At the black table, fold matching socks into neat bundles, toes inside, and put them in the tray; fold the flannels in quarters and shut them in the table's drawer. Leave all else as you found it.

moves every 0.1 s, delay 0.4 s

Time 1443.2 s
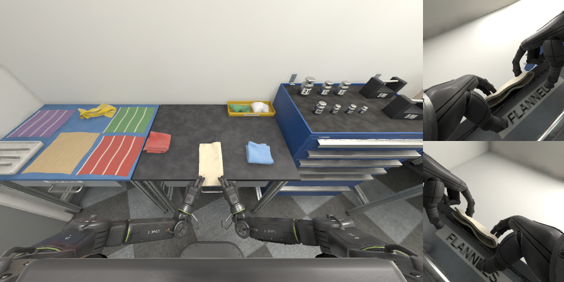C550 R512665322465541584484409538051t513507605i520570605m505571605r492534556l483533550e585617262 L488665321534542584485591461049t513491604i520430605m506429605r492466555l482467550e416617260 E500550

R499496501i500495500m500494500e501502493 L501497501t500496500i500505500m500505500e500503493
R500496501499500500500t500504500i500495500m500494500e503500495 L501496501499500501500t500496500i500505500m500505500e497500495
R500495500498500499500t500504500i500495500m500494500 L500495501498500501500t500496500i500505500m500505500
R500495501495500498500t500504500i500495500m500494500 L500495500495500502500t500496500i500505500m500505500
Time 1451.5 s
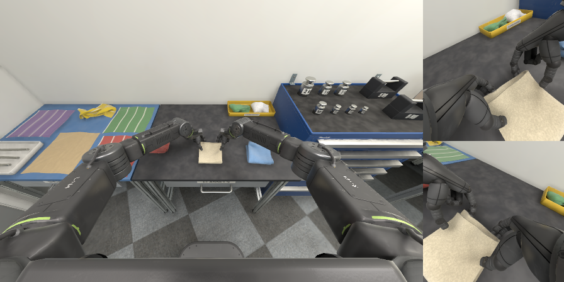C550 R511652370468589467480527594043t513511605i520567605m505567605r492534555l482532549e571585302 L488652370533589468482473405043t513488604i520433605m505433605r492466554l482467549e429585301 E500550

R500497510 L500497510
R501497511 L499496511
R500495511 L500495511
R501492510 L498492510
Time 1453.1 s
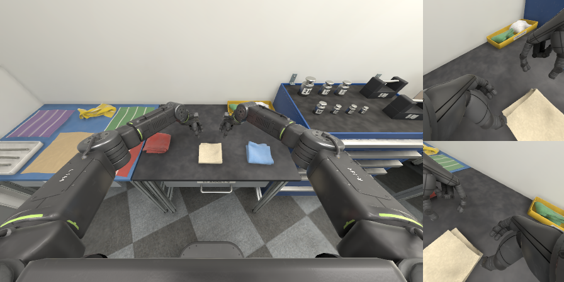C550 R516635378468589468481527594043t513511605i520567605m505567605r492534555l482533550e572576306 L483635378533589469482473405042t513488605i520433605m505433605r492466555l482467550e427576305 E500550

hold
hold
hold
L500498498
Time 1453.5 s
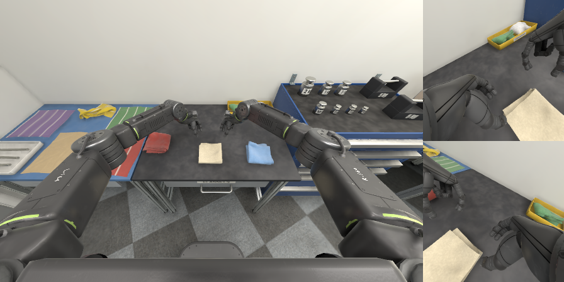C550 R516634378468589467480527594043t513511605i520567605m505567605r492534555l482533550e573575306 L483635378533589468482473405042t513488605i520433605m505433605r492466555l482467550e427576304 E500550

hold
R500498498
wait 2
R500499499
hold
L496499498500499501500t500506500i500495500m500494500
L488499498502498503500t500512500i500489500m500489500
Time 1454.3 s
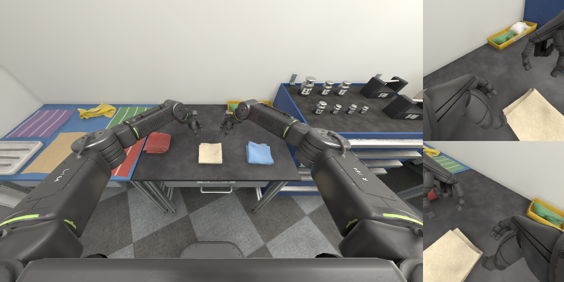C550 R516634378468589467480527594043t513511605i520567605m505567605r492534555l482533550e573575306 L483634377533589468482473405042t513488605i520433605m505433605r492466555l482467550e427576304 E500550

R500499498 L478499498504497505500m500489500
L471498498505497506500i500493500
L465498498506497507500
L462499498506496508500
L459499498507496508500
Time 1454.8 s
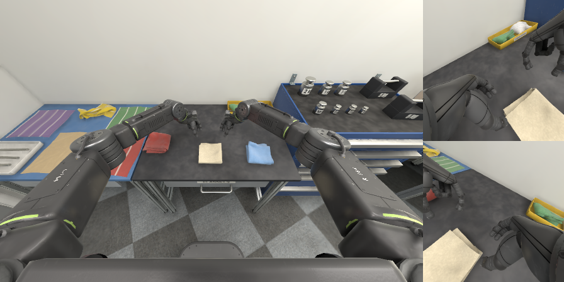C550 R516634378468589467480527594043t513511605i520567605m505567605r492534555l482533550e573575306 L481634377532590469484473405057t513495605i520426605m505426605r492466555l482467550e424576304 E500550

L457499499507496509500
L454500499508495509500
L453501500507495510500e478493489
L453503500507494509500
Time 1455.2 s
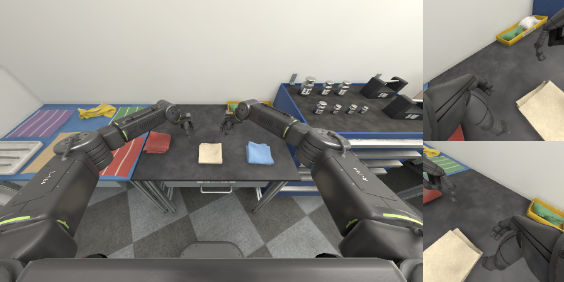C550 R516634378468589467480527594043t513511605i520567605m505567605r492534555l482533550e573575306 L469634377525594477489479403066t513500605i520421605m505421605r492466555l482467550e415574301 E500550

L454504502506494509500
L455507503506494508500
L457509505506494508500
L460510505506494507500
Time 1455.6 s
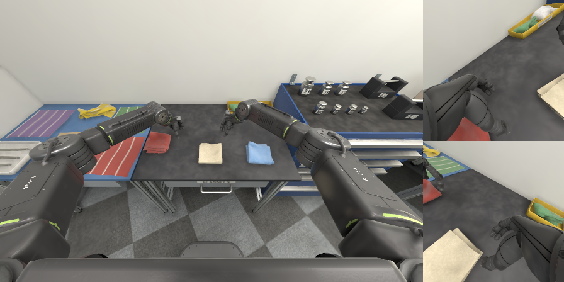C550 R516634378468589467480527594043t513511605i520567605m505567605r492534555l482533550e573575306 L452635378515598487498487401066t513500605i520421605m505421605r492466555l482467550e407573296 E500550

L463511505505494507500
L467511505505495507500
L471510505504496506500
L478508504503497505500
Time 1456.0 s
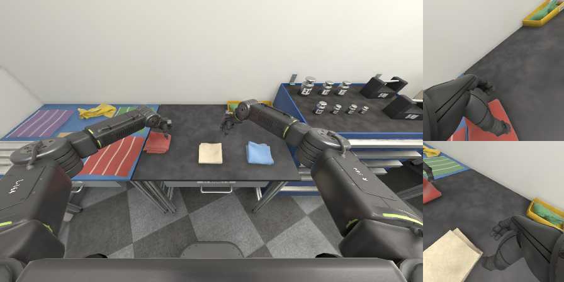C550 R516634378468589467480527594043t513511605i520567605m505567605r492534555l482533550e573575306 L439637380508599494504493400066t513500605i520421605m505421605r492466555l482467550e403573293 E500550

L488504502502498503500
hold
hold
hold
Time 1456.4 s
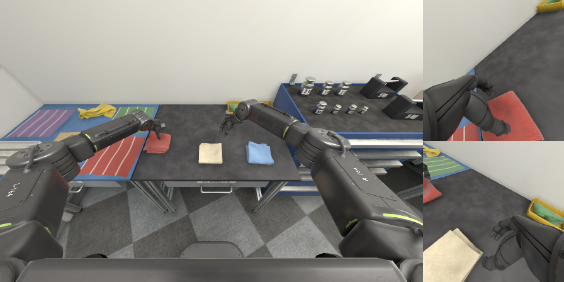C550 R516634378468589467480527594043t513511605i520567605m505567605r492534555l482533550e573575306 L427641382501600499511499401066t513500605i520421605m505421605r492466555l482467550e402574292 E500550

hold
hold
hold
hold
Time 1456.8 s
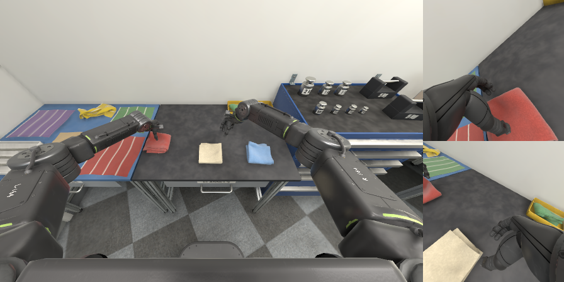C550 R516634378468589467480527594043t513511605i520567605m505567605r492534555l482533550e573575306 L426642382500600500512500401066t513500605i520421605m505421605r492466555l482467550e402575292 E500550

hold
L501504498t500497500i500502500m500502500
L500508498t500492500i500505500m500504500r500500499l501500499
L499513497t500498500i500502500m500502500r499500500l501500500
L498516497t500501500i500499500m500500501e506505503
L498518497t500504500i500498500m500499500r500500501
L497519497m500499500
L497519497
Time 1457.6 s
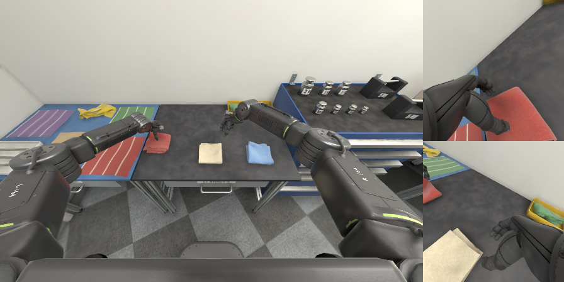C550 R516634378468589467480527594043t513511605i520567605m505567605r492534555l482533550e573575306 L426645382500600500512500401059t513496605i520424605m505424605r492466555l482467550e403576292 E500550

L498519497
L498517497
L499514498
L499509498
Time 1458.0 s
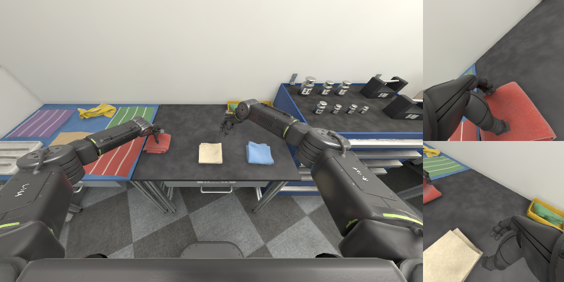C550 R516634378468589467480527594043t513511605i520567605m505567605r492534555l482533550e573575306 L424651382500600500512500401063t513499605i520423605m505423605r492466556l482467550e404578292 E500550

hold
L500502498
hold
Lt499500500
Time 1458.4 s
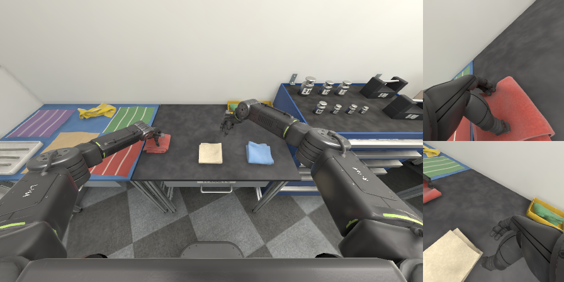C550 R516634378468589468480527594043t513511605i520567605m505567605r492534555l482533550e573575306 L424656382500600500512500401063t513499605i520423605m505423605r492466556l483467550e406580292 E500550

hold
L503502497500502500500t499502500i500498501m500497501
L508502495500504500500t499503500
L513502493500508500500i500497500
L517502492499510500500m501498500
L520502491499512500500t500504499i500498499
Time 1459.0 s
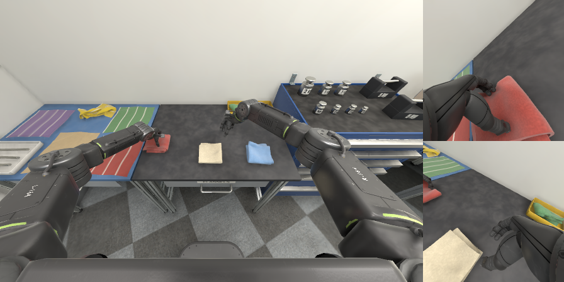C550 R516634378468589467480527594043t513511605i520567605m505567605r492534555l482533550e573575306 L424656382500600500511500401064t513499605i520422606m505422605r492466556l483467550e406580293 E500550

L520501490499512500500t501499500i500499500m501501500
L520501489500513500500t501493501i500502501m500505500r500500498l500500499
L518501489500514499500t502491501i500504501m500506500l500500498
L517502489500516499500t501495500i500503500m500504500r500500497
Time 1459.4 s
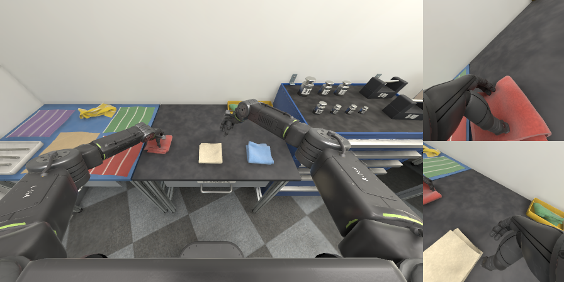C550 R516634378468589467480527594043t513511605i520567605m505567605r492534555l482533550e573575306 L428656380499600500502500400065t511498605i520421606m505420605r492466556l483467550e405580292 E500550

L515502488499516500500t502499500i500501500l500500498
L514502488499517500500r500500498l500500498
L513501487499517500500t501501500i501501500m500502500r500499498
L513501486500518500500t501502499m500501500l500499499e498495501
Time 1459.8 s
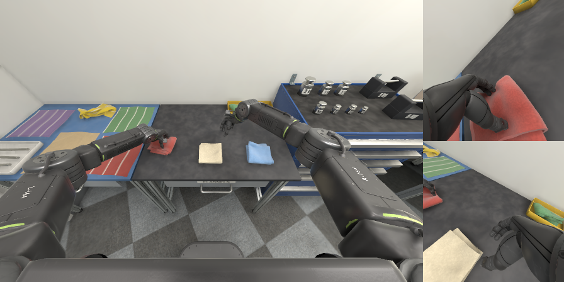C550 R516634378468589467480527594043t513511605i520567605m505567605r492534555l482533550e573575306 L435656377500600501484501401055t511492605i519423606m505424605r492466553l482467548e404580291 E500550

L513502486500519500500i501501499r500499500l500499500
L512502486500519500500r500500501l500500501
L511501486499519500500i500501500m500502500r500500502
L511501485499520500500t501499500i500502500l500501502
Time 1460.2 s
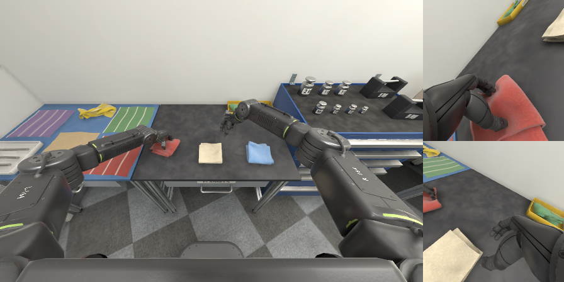C550 R516634378468589467480527594043t513511605i520567605m505567605r492534555l482533550e573575306 L439656373500600501466501406056t512493605i520424606m505425605r492465551l482467546e402579290 E500550

L510501485499520500500m500502500
L510501485499520499500r500501501
L509501485499520499500i500502500m500502500
L509501485499521499500
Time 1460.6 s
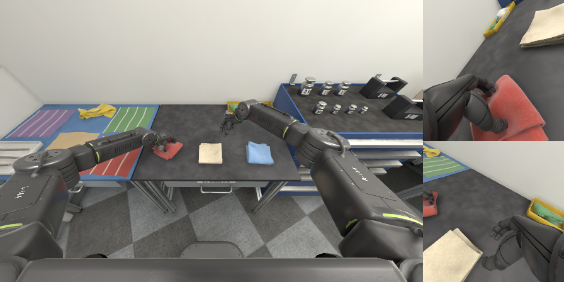C550 R516634378468589467480527594043t513511605i520567605m505567605r492534555l482533550e573576306 L442656370499600501447500415056t512493604i519424605m505426605r492465553l482467548e401578290 E500550

L509501485500521500500r500500501
L509501486500520500500t501499500i501502500
L509501486500520500500
L508501487499519500500m501501500
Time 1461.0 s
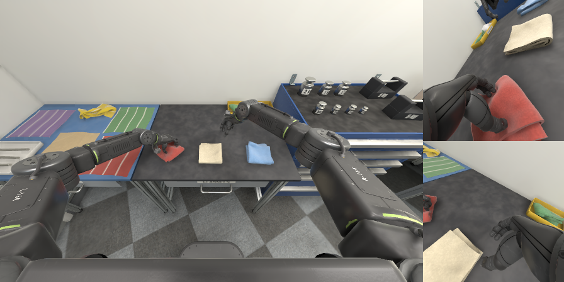C550 R516634378468589467480527594043t513511605i520567605m505567605r492534555l482533550e573576306 L445656365500600500429500429053t512492604i519426605m505427605r492466554l482467549e401580289 E500550

L508501487499519500500
L507501487499518500500t501499501m500501501
L507501487500518500500i500501501m500501501
L506501488500517500500i500501500
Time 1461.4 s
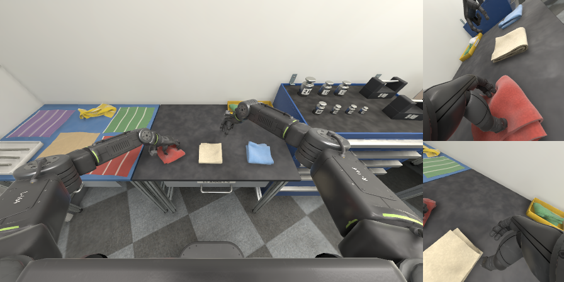C550 R516634378468589467480527594043t513511605i520567605m505567605r492534555l482533550e573575306 L447656362500600501417500444052t512492604i520427605m505428605r492466554l482467549e401582288 E500550

L506501488500517500500
L505502489499516500500
L505502489499515500500e507501506
L504501490499514500500
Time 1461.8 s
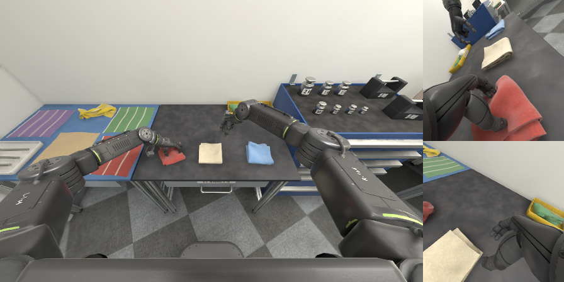C550 R516634378468589467480527594043t513511605i520567605m505567605r492534555l482533550e573576306 L449656358500600501407500463051t512492605i520428605m505430605r492466554l482467549e402583288 E500550

L504501491500513500500
L503501491500512500500
L503501492500511500500
L503501493499509500500
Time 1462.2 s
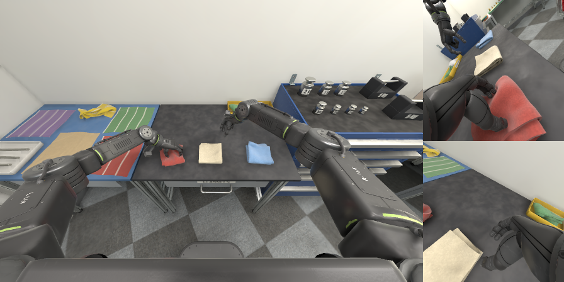C550 R516634378468589467480527594043t513511605i520567605m505567605r492534555l482533550e573575306 L450656356500600500402500479051t512492605i519428605m505430605r492466554l482467549e403583289 E500550

hold
hold
hold
hold
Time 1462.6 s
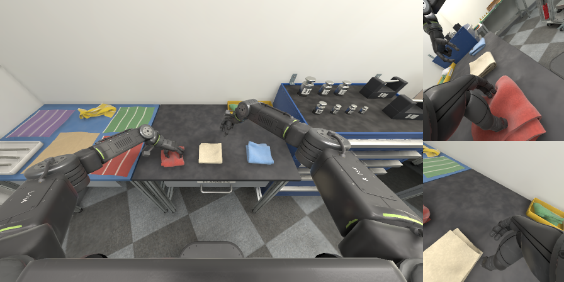C550 R516634378468589467480527594043t513511605i520567605m505567605r492534555l482533550e573575306 L451656354500600500400500490051t512492605i519428605m505430605r492466554l482467549e404583290 E500550

L500500498t501499500i500499501m500499500l501500501
L500499498t501505500i500495501m500494500
L500498498t501510500i501491500m500489500r500500501
L501497498t501512500i501490500m500488501l500500501
L501495499t500511499i501492499m500490500
L501492499t500508499i500494500m500493500
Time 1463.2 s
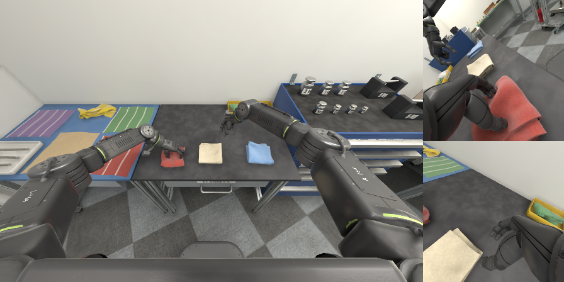C550 R516634378468589467480527594043t513511605i520567605m505567605r492534555l482533550e573575306 L451656354500600500400500491051t512492605i519427605m505430605r492466555l482467549e405583290 E500550

L500483499501496500500t500506498i500496499m500495499
L500473500501492500500t500504499i500499500
L500468501500488500500t500496501i500503500m500502500
L501469502500485500500t500488503i500504501m500507501r500500498l500500498
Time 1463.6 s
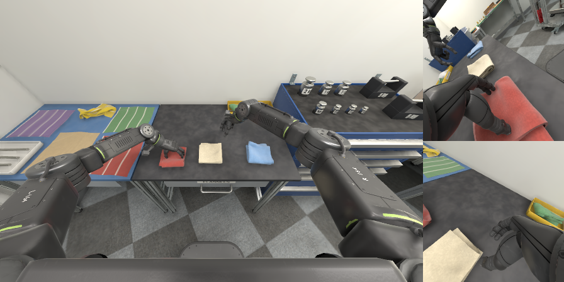C550 R516634378468589467480527594043t513511605i520567605m505567605r492534555l482533550e573575306 L451655353500600500400500492073t513503605i520417605m505418606r492466555l482467550e404583290 E500550

L501474503499483500500t500497501i500496499m500503501r499500500l500499500
L501479504499481500500t500499500m500501500l500499500e489485496
L501482505499480501500t500496500i500497499m500502500r500500499l500500499e491485497
L500483506500478501500t500488501i500504501m500505500r500500497l500500498e492485499
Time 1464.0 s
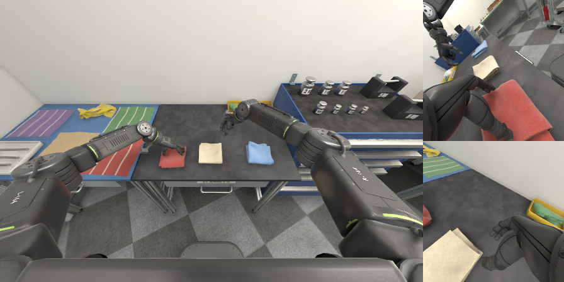C550 R516634378468589467480527594043t513511605i520567605m505567605r492534555l482533550e573575306 L451646354500600500402500481073t513504605i520420607m505417605r492466555l482467550e399578288 E500550

L501484507500477501500t500486501i500506501m500507500l501500498
L500485508499476500500t500507499i500499499m500497500r500500502l500500502
L501486509499476500500t500512498i500496498r500500502l500500501
L500486510499476501500i500496499l500500502
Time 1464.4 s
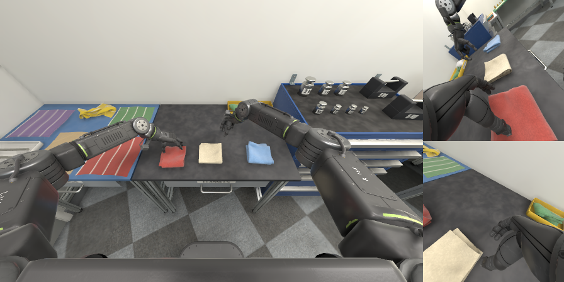C550 R516634378468589467480527594043t513511605i520567605m505567605r492534555l482533550e573575306 L451639356499600499409499459066t513497606i520417606m505420606r492466554l482467549e395574286 E500550

L500488511499476501500r500500501
L500489512500475501500
L501491512500476501500i500501500
L501493513500476501500
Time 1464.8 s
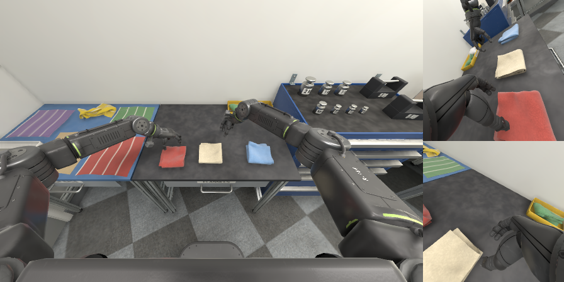C550 R516634378468589467480527594043t513511605i520567605m505567605r492534555l482533550e573575306 L451635359499600498423498436073t513503605i520416605m505418606r492466555l482467549e394570286 E500550

L501494513499478501500e508497508
L500495513499479501500e510497510
L500496512500481501500e510498510
L500497511500482501500
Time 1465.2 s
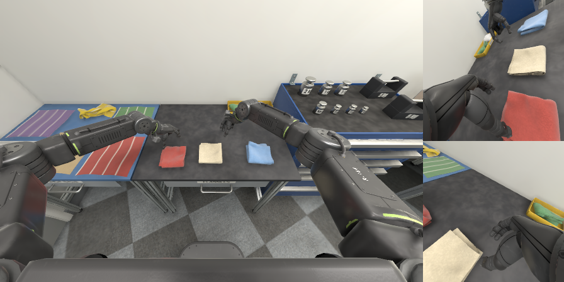C550 R516634378468589467480527594043t513511605i520567605m505567605r492534555l482533550e573575306 L451632363498600497443496418074t513504604i520417606m505417606r492466555l482467550e395568288 E500550

L500498510500484501500
L500499509500486500500
L500499506500490500500
hold
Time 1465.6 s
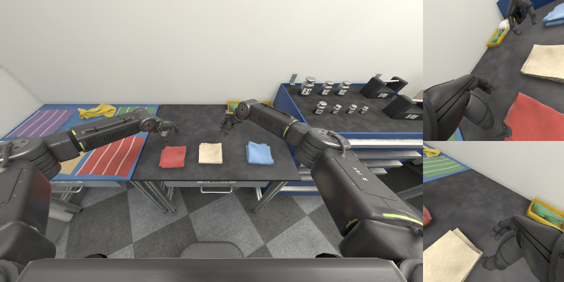C550 R516634378468589467480527594043t513511605i520567605m505567605r492534555l482533550e573575306 L451631367498600496461495408074t513504604i520417606m505417606r492466555l482467550e397567290 E500550

hold
hold
hold
E494501
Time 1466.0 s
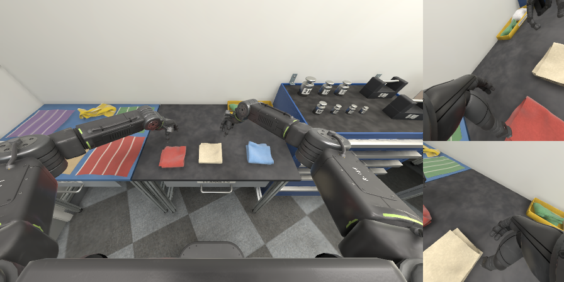C550 R516634378468589467480527594043t513511605i520567605m505567605r492534555l482533550e573575306 L451631370499600495475495403074t513504604i520417606m505417606r492466555l482467550e399568292 E500550

E476503
E447507
E414512
E383516
E359520
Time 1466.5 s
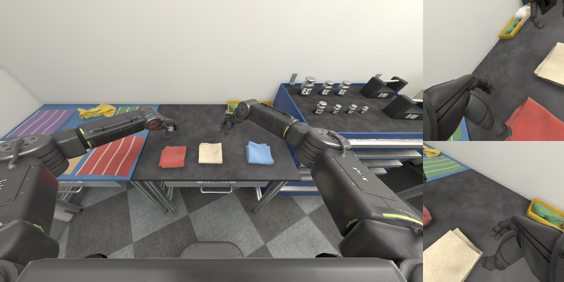C550 R515634378468589467479527594043t513511605i520567605m505567605r492534555l482533550e572575307 L449631370499600495477495403074t513504604i520417606m505417606r492466555l482467550e399568291 E499550

E342522
E334523
E336523
E348521
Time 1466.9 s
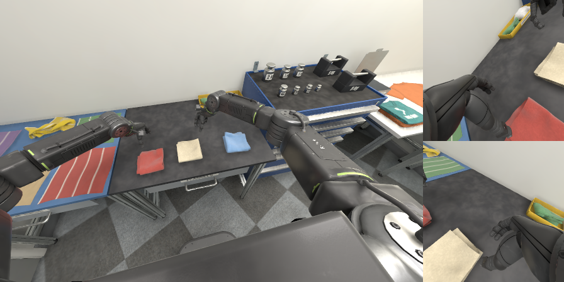C553 R463633375481589458448527581043t513511605i520567605m505567605r492534555l482533550e542574327 L405630344501600495511495401074t513504604i520417606m505417606r492466555l482467550e384567253 E479553

E368518
E396514
E430510
hold
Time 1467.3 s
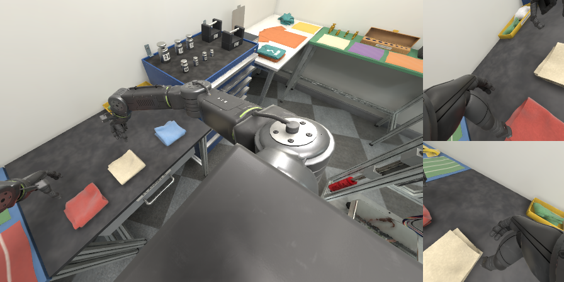C558 R382632322512589456409527531043t513511605i520567605m505567605r492534555l482533550e473573334 L356628262504600497571495430074t513504604i520417606m505417606r492466555l482467550e397565178 E441558

hold
hold
hold
hold
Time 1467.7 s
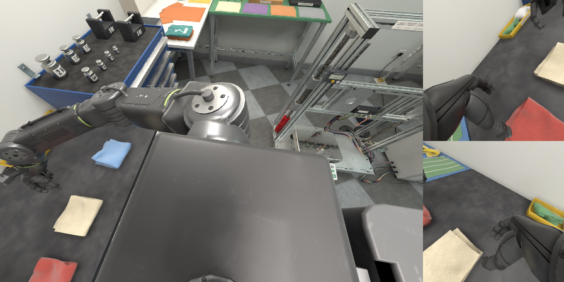C562 R356631264529589465404527489043t513511605i520567605m505567605r492534555l482533550e433572314 L358627198505600498594495467074t513504604i520417606m505417606r492466555l482467550e431564139 E415562

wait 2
B496500500
B485499500
B469498500
B455497501
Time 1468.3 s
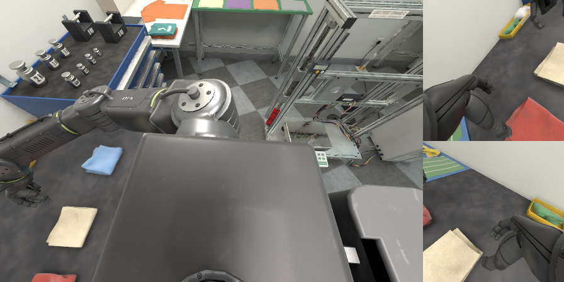C562 R355631261530589465405527487043t513511605i520567605m505567605r492534555l482533550e431572312 L358627195505600499595495468074t513504604i520417606m505417606r492466555l482467550e432564138 E414562

B445496501
B441496501
B444496501
B453497501
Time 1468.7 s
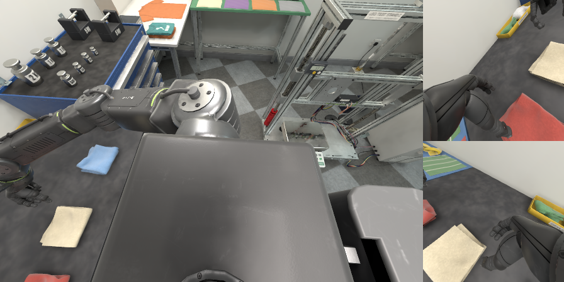C562 R357631261530589465405528487043t513511605i520567605m505567605r492534555l482533550e434572313 L360628195505600499595494468074t513504604i520417606m505417606r492466555l482467550e435564138 E414562

B466497500
B481499500
hold
hold
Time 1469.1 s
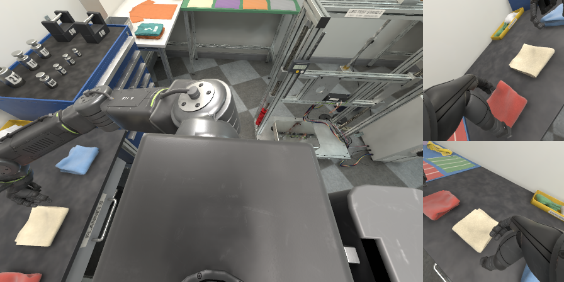C562 R355630261530589465405527487043t513511605i520567605m505567605r492534555l482533550e429572312 L357627195504600499595495468074t513504604i520417606m505417606r492466555l482467550e430564138 E414562

hold
hold
hold
hold
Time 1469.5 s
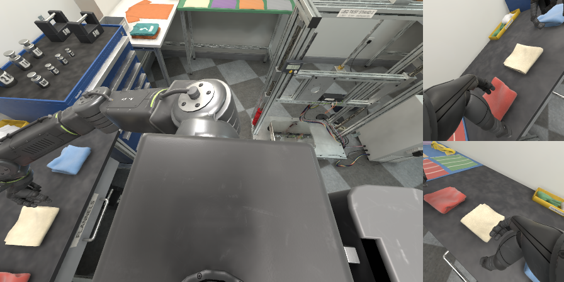C562 R355631261530589465405528487043t513511605i520567605m505567605r492534555l482533550e432572312 L358628195505600499595495468074t513504604i520417606m505417606r492466555l482467550e432564139 E414562

hold
hold
E503499
E518497
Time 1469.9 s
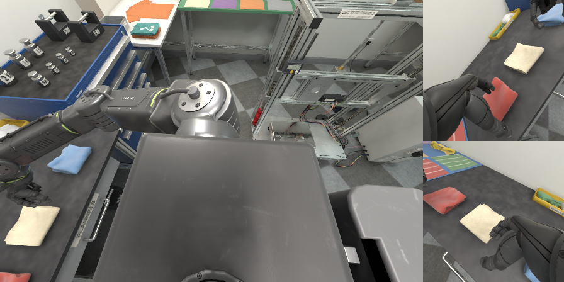C562 R355630261530589465405527487043t513511605i520567605m505567605r492534555l482533550e431572312 L358627195505600498595495468074t513504604i520417606m505417606r492466555l482467550e432564138 E414562

E544494
E576490
E608485
E635481
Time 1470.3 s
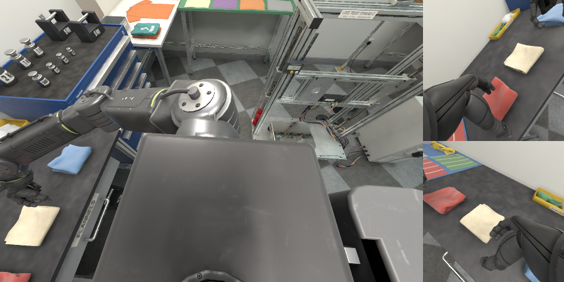C562 R356631263530589465404527489043t513511605i520567605m505567605r492534555l482533550e433572313 L358627197505600498594495467074t513504604i520417606m505417606r492466555l482467550e431564139 E415562

E654478
E664477
E665477
E657478
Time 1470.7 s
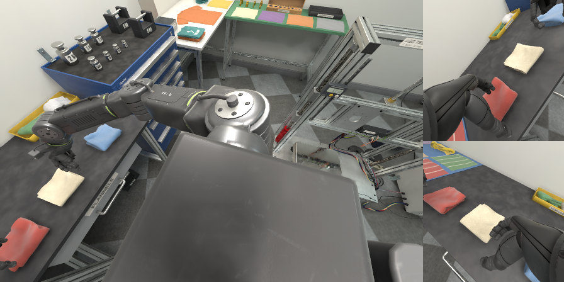C558 R383632323511589456409527532043t513511605i520567605m505567605r492534555l482533550e474573334 L356628263504600496570495429074t513504604i520417606m505417606r492466555l482467550e396565178 E441558

E639481
E613484
E581489
hold
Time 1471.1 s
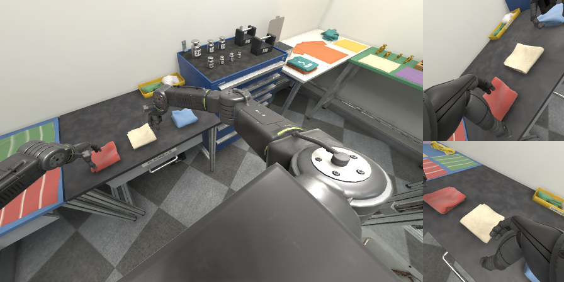C553 R453633372484589457443527577043t513511605i520567605m505567605r492534555l482533550e535574330 L397630338501600495518495402074t513504604i520417606m505417606r492466555l482467550e383567245 E475553

hold
hold
hold
hold
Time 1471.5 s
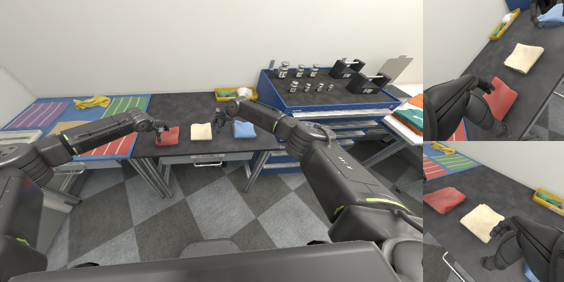C550 R514634378468589467479527594043t513511605i520567605m505567605r492534555l482533550e572575307 L449631370499600495477495403074t513504604i520417606m505417606r492466555l482467550e398568291 E499550

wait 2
R500499492503500499500t500504500i500496500m500496500
R499500484506501498500i500498500m500499500l500500499
R499501477509501497500t500509499i500496500m500496500r500500499l500500498
R498501473511501497500t500501500i500499500m501500500r500500501l500499500
